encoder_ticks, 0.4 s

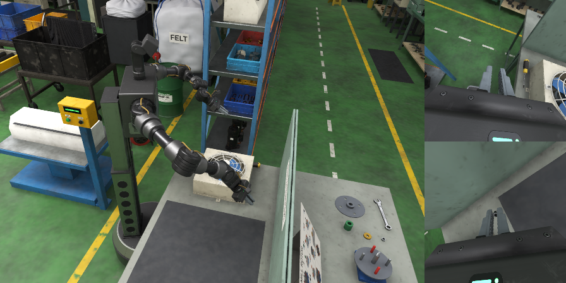R joints 87 62 -122 92 -24 -25 -27, 612 -505 149, 61 -10 -78, -55 -77 -33, 10. L joints 61 51 -76 123 -38 -58 -70, 584 225 250, 80 -17 -58, -21 -98 0, 16. Torso joints 912. Base. Camera 227 -1582 1363, 12 79 -60, 99 -12 4
3041,2751,666,3096,1774,1762,1744,10,2737,2626,1188,3449,1620,1385,1251,16,912,0,0,2048

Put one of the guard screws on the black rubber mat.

2791,2676,637,2864,2244,1787,1290,7,2736,2626,1189,3449,1620,1384,1251,16,911,0,0,2048
